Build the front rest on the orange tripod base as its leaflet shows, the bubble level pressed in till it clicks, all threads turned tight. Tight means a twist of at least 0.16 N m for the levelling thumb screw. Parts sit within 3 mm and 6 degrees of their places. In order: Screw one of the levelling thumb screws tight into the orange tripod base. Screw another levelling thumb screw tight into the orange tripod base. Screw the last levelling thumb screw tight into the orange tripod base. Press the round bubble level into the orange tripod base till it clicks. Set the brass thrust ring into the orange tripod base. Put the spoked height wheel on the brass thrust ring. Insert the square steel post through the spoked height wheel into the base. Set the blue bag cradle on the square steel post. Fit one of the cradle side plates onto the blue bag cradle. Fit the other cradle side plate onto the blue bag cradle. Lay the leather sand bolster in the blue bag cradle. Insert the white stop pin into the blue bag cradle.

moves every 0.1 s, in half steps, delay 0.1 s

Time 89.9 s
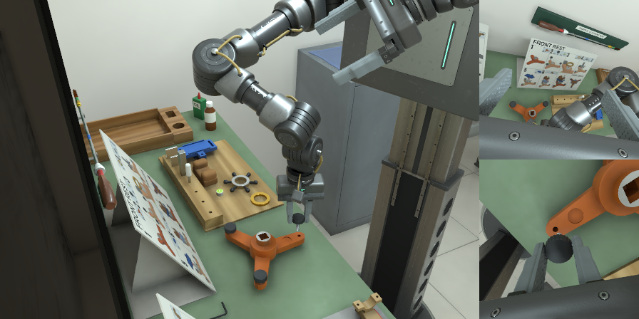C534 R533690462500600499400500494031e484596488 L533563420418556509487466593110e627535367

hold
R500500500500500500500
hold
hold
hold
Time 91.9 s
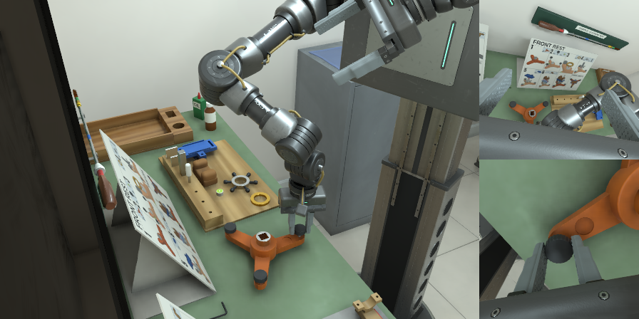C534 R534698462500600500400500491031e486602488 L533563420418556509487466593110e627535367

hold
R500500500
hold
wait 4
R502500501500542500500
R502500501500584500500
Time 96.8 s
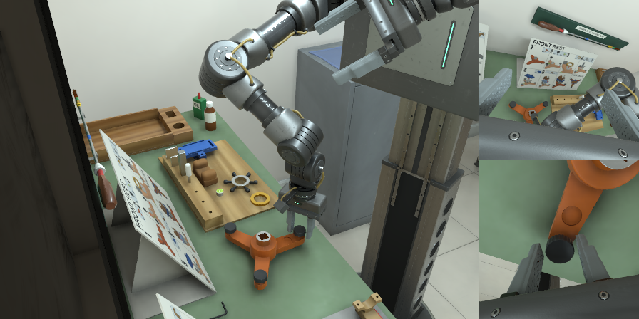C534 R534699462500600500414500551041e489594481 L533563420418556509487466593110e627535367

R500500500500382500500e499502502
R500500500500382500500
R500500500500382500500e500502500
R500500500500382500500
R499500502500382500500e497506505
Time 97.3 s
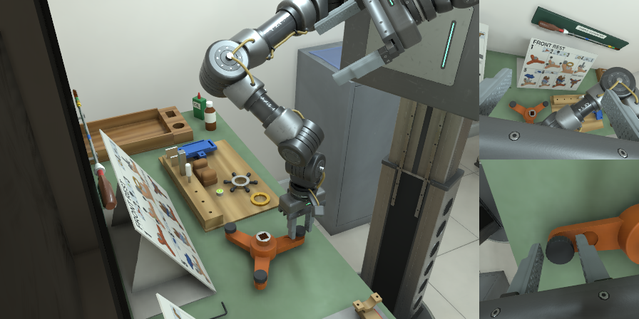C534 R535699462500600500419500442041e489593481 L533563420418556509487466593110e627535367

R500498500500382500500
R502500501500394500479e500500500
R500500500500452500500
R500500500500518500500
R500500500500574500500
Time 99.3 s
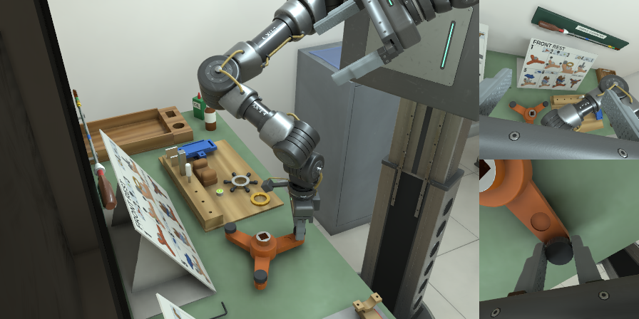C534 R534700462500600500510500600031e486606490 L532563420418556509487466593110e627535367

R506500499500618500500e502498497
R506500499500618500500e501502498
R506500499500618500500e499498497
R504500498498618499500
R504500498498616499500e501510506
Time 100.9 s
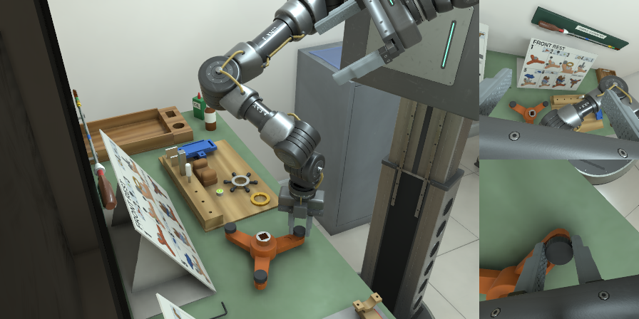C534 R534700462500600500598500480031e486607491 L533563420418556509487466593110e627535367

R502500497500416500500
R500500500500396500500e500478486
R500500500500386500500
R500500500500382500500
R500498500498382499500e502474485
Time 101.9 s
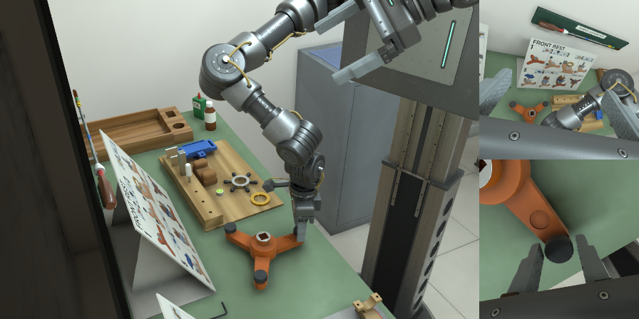C534 R535700462500600500489500599041e488597483 L533563420418556509487466593110e627535367

R500500500500384500500e503494495
R500498500500384500500
R499500502500384500500e498504503
R500500500500382500500
R500500500500382500500e499504502
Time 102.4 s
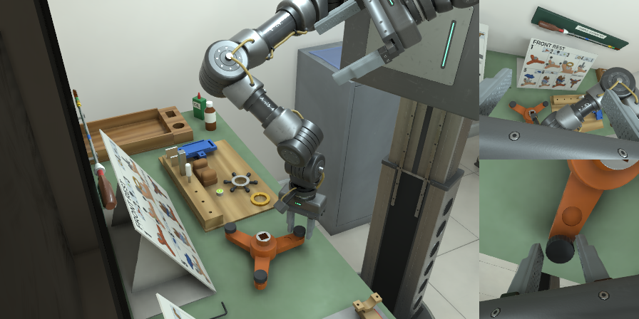C534 R535700462500600500409500542041e489594481 L533563420418556509487466593110e627535367

R500498500500380500500e499500502
R499500502500382500500
R499500502500382500500e499500502
R500500500500382500500
R500500500500382500500e498504503
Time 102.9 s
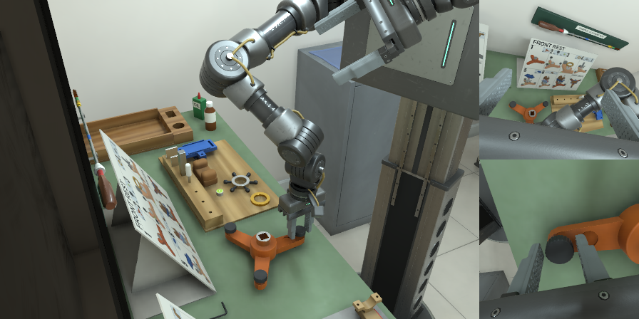C534 R534700462500600500419500442041e489594481 L533563420418556509487466593110e627535367

R500500500500382500500
R502500501501394498479e495510508
R500500500500452500500
R500500500500520500500
R500500500500574500500
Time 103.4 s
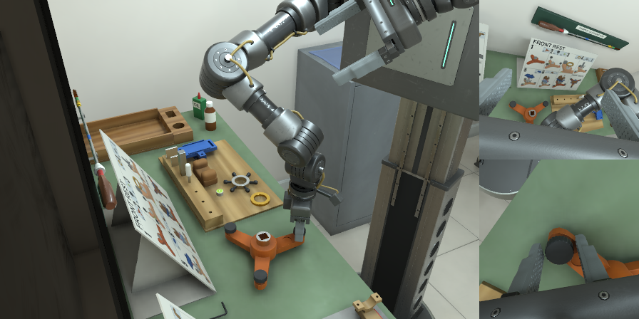C534 R534700462500600500481500402040e488595482 L533563420418556509487466593110e627535367

R500500500500604500500
R502500501500616500500
R502500501500616500500
R502500501500618500500
R502500501500618500500
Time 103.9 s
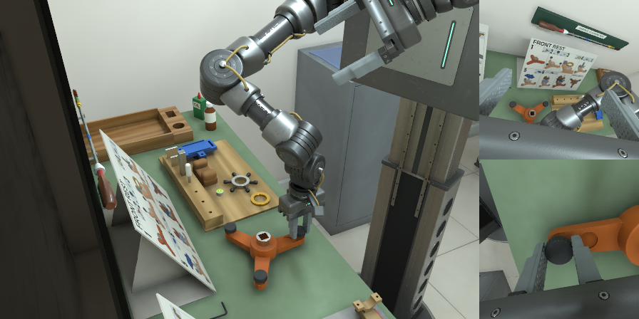C534 R534700462500600501409500458030e487601486 L532563420418556509487466593110e627535367

R502500501500620500500
R502500501500618500500
R502500501500616500500e498514511
R502500501500618500500e500498500
R503500502500618500500
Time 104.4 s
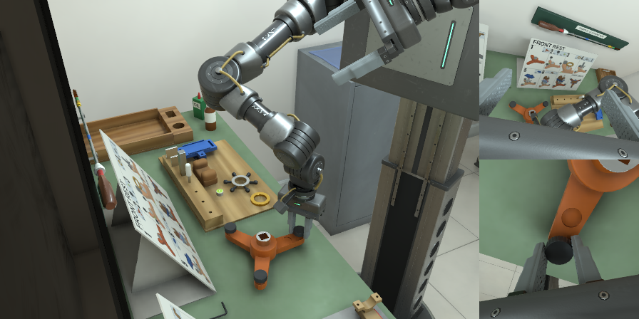C534 R534700462500600500419500558030e486607490 L532563420418556509487466593110e627535367

R503500502500618500500e501500498
R503500502500618500500e500498496
R504500500500618500500
R504500500500620500500e501498498
R503500499500618500500
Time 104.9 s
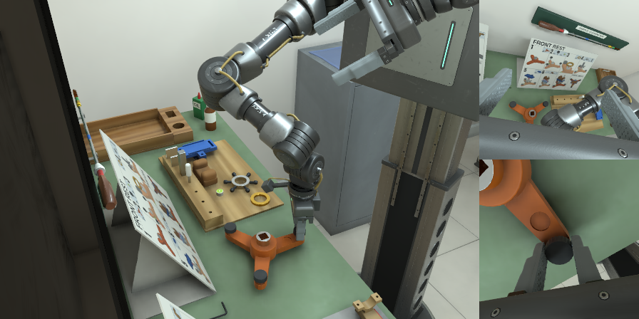C534 R534700462500600500499500600030e486607491 L532563420418556509487466593110e627535367

R503500499500618500500e503502499
R503500499500618500500e500496496
R503500499500618500500
R503500499500618500500e502500497
R503500499500620500500e503498495
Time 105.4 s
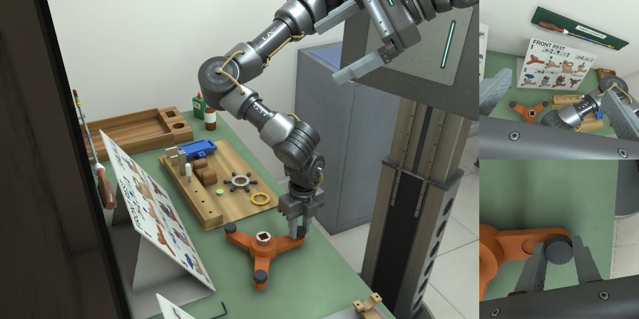C534 R534700462500600500591500542030e486607491 L532563420418556509487466593110e627535367

R503500499500610500500
R503500499500572500500
R501500498500528500500
R501500498500506500500
hold
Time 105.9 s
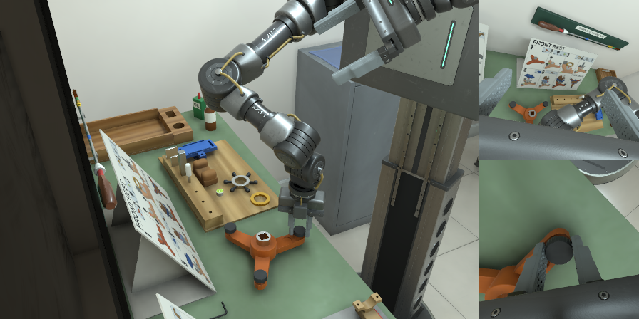C534 R534700462500600500598500479030e487608491 L532563420418556509487466593110e627535367

hold
R501500498500476500511
R501500498500448500500e499486490
R501500498500418500500
R501500498500396500500
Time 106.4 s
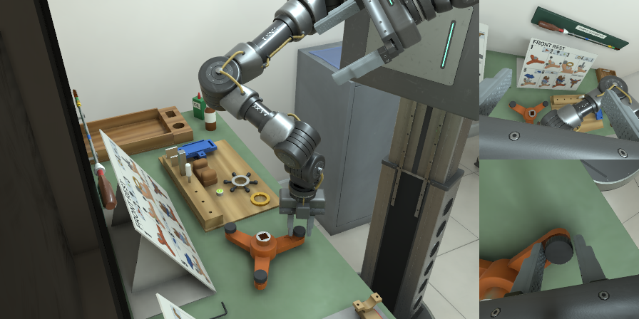C534 R534700462500600500600500495036e487607490 L532563420418556509487466593110e627535367

R500500500500384500500e501474484
R499500502500382500500
R499498502500382500500
R502500501500382500500
R500500500500382500500e506474480
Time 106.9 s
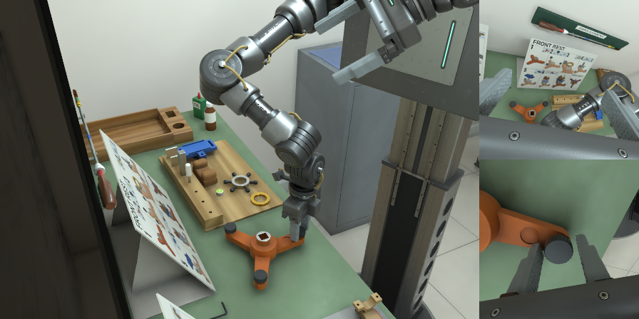C534 R534700462500600500559500581041e487601487 L533563420418556509487466593110e627535367

R500500500500382500500
R500498500500380500500
R502498501500382500500
R500500500500382500500e503488492
R500500500500382500500
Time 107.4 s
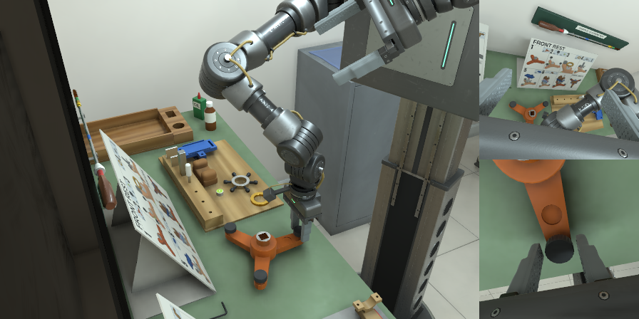C534 R534700462500600500460500592041e488595482 L533563420418556509487466593110e627535367

R499500502500382500500e500500500
R500500500500380500500e499502502
R500500500500382500500
R500500500500382500500e500500500
R502500501500382500500
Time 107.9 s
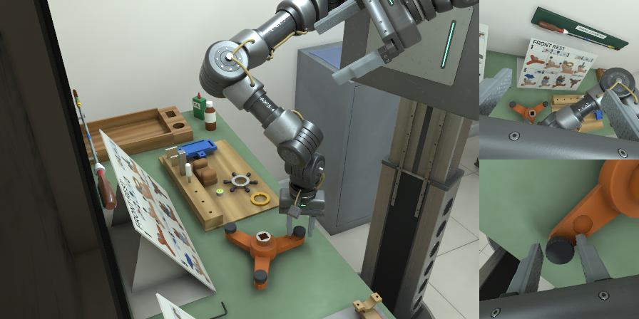C534 R534700462500600500400500501041e489594481 L533563420418556509487466593110e627535367

R500500500500380500500e497506505
R500498500500380500500
R499500502500382500500e498502503
R499500502500382500500e499500502
R500500500500394500479
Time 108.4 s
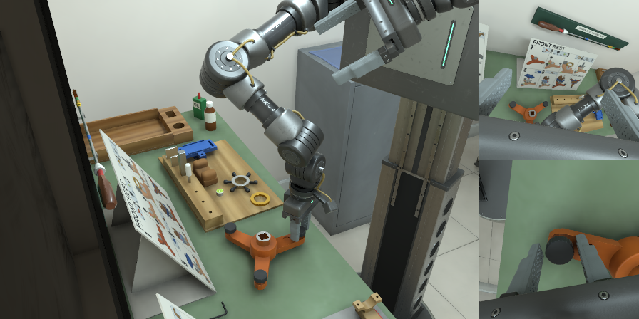C534 R534700462500600500450500413041e489594481 L533563420418556509487466593110e627535367

R500500500500452500500
R500500500500520500500
R500500500500576500500
R502500501500604500500
R502500501500616500500
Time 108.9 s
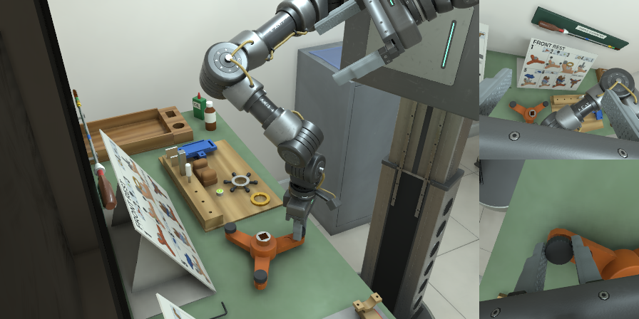C534 R534700462499600500450500413031e489595482 L533563420418556509487466593110e627535367

R502500501500616500500
R502500501500618500500e494522517
R502500501500620500500
R502500501500618500500
R502500501498618499500
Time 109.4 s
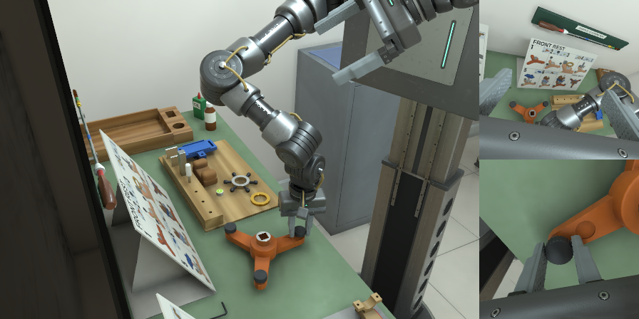C534 R534700462500600501400500499031e487601486 L533563420418556509487466593110e627535367

R502500501500618500500
R502500501500620500500e499520513
R503500502500618500500e499512509
R503500502500616500500e500500500
R504500500500618500500
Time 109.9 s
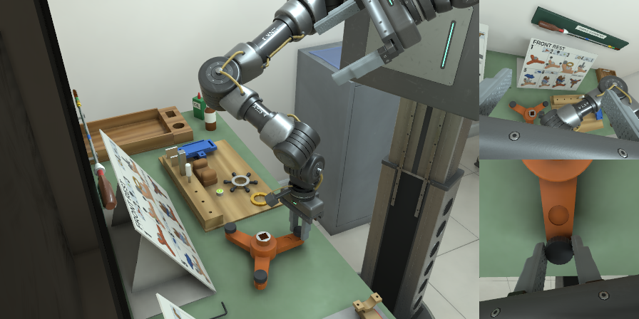C534 R534700462500600500441500580031e487607490 L532563420418556509487466593110e627535367

R504500500500618500500e500500500
R504500500500620500500e501500498
R503500499500618500500e503504499
R503500499500616500500e499498497
R503500499500620500500e501498498
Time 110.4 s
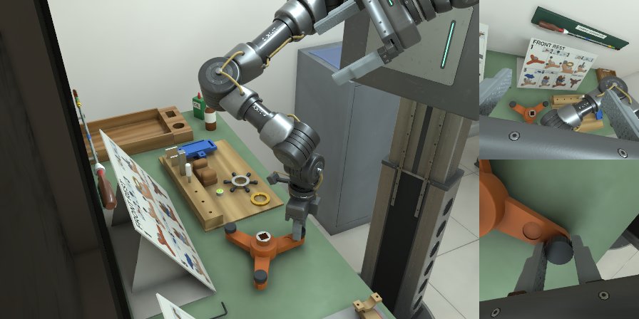C534 R534700462500600500549500587031e487607491 L532563420418556509487466593110e627535367

R503500499500618500500e502504501
R503500499500618500500e501498498
R503500499500618500500
R503500499500610500500e501510506
R503500499500572500500
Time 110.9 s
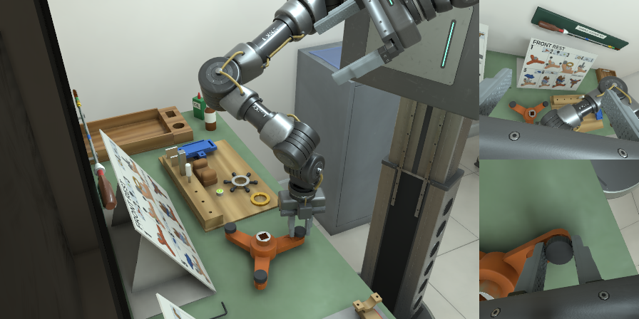C534 R534700462500600500600500502031e487607491 L532563420418556509487466593110e627534367

R501500498500530500500
hold
hold
R501500498500476500510
R501500498500450500500
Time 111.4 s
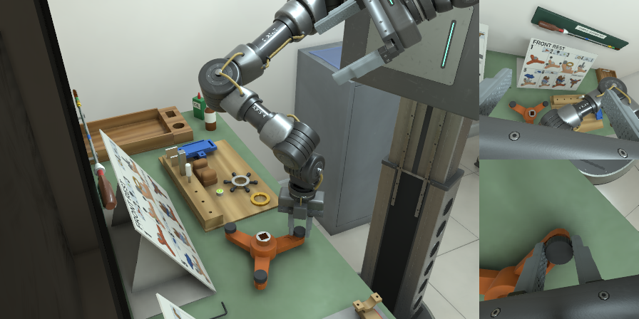C534 R534700462500600500598500480031e487608492 L533563420418556509487466593110e627535367

R501500498500418500500
R500500500499396502500e500478486
R502500501500386500500
R501500503500382500500
R499500502500380500500
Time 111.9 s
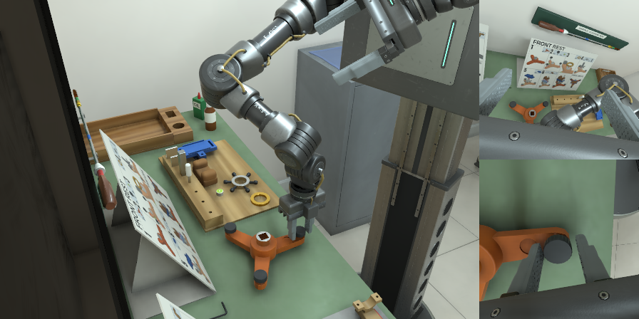C534 R535700462500600500581500558041e487605489 L533563420418556509487466593110e627534367

R500500500500382500500e503474481
R498498499500382500500
R500498500500382500500
R500500500500382500500e506472480
R502500501500382500500
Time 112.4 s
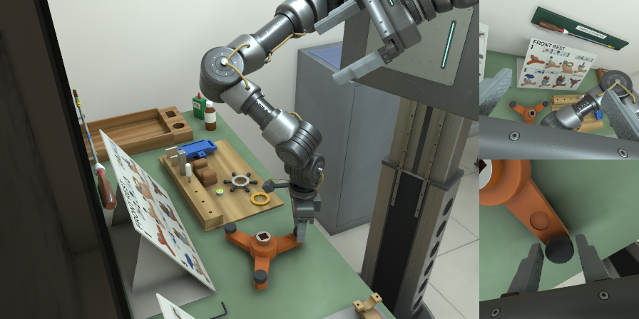C534 R535700462500600500489500599041e487599485 L533563420418556509487466593110e627535367

R500498500500382500500
R500500500500382500500e500492496
R500500500500382500500
R499500502500384500500e500500500
R499500502500384500500e500500500
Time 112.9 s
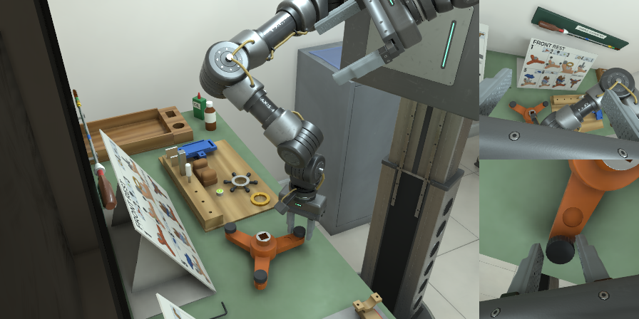C534 R534700462500600500413500550041e489594481 L533563420418556509487466593110e627535367

R500500500500382500500e497506505
R500500500500382500500e498502503
R500500500500382500500
R500500500500380500500e499502502
R502500501500382500500
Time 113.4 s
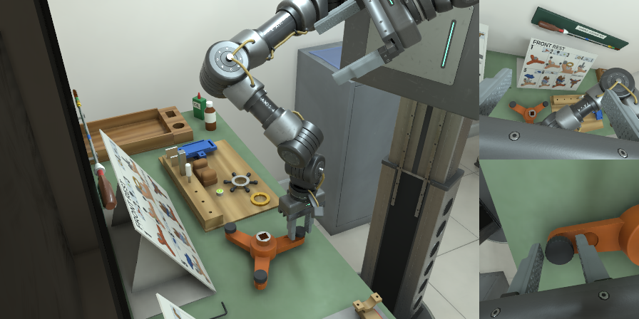C534 R534700462499600500419500441041e489594481 L533563420418556509487466593110e627534367

R501500503501382498500e497504505
R500498500500394500479
R500500500500452500500
R500500500500520500500
R500500500500576500500
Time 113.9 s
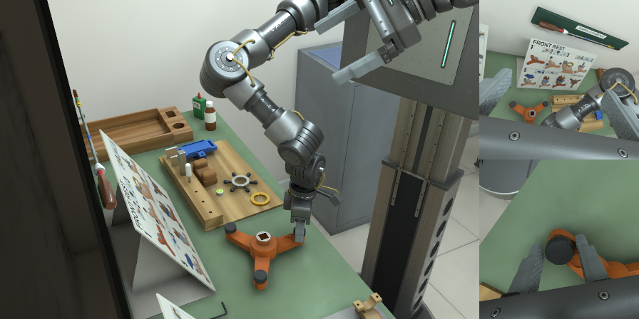C534 R534700462500600500479500402033e489594481 L533563420418556509487466593110e627535367

R500500500500604500500
R500500500500616500500
R499500502500616500500
R501500503500618500500
R501500503500618500500
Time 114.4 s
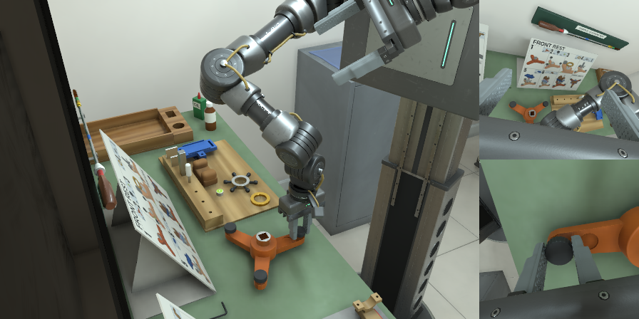C534 R534700462500600500409500459031e487600485 L533563420418556509487466593110e627535367

R502500501500618500500
R502500501500620500500
R503500502500618500500e499520513
R503500502500618500500
R503500502500618500500e499502502
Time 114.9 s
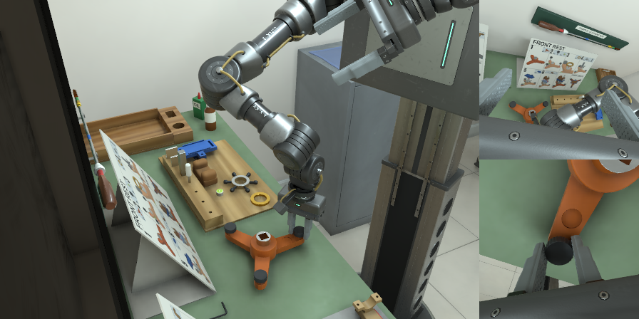C534 R534700462500600500419500558031e487606490 L532563420418556509487466593110e627535367

R503500502500618500500
R504500500500618500500e502504501
R504500500500620500500e502498497
R504500500500618500500
R504500500500618500500e502500497
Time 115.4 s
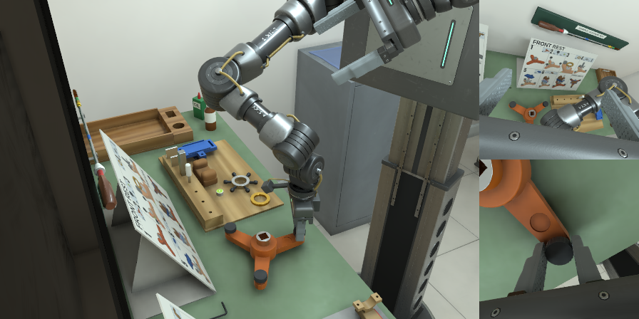C534 R534700462500600500499500600031e486607491 L532563420418556509487466593110e627535367

R504500500500618500500e500498496
R506500499500618500500e499498497
R504500498500620500500e502494494
R504500498500618500500
R504500498500616500500e501508503
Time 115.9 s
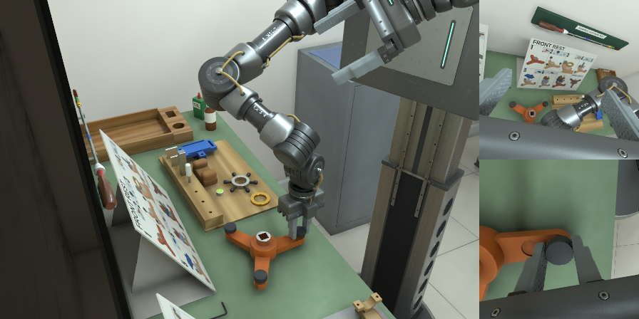C534 R534700462500600500591500541031e487607491 L532563420418556509487466593110e627535367

R504500498500610500500e502498497
R502500497500572500500
hold
hold
R502500497500500500500
